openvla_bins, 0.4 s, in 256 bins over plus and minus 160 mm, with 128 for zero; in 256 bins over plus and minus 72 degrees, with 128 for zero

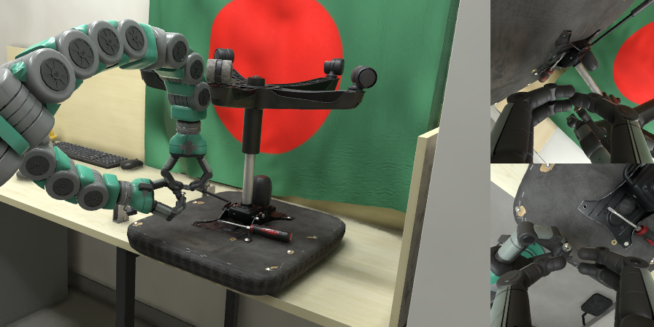R -148 65 1339, -6 96 26, 99 2 13, 15, tips 0 -17 129, 12 15 131, -12 15 130. L -158 93 1362, 86 13 49, -19 -81 56, 0, tips 0 7 128, 12 -5 129, -12 -7 130. Camera 591, 7 -97 -25

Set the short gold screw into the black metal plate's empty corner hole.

127 128 130 127 128 128 31 128 128 128 128 128 128 128 128 128 131 128 128 129 129 125 0 128 128 128 128 128 128 128 128 128
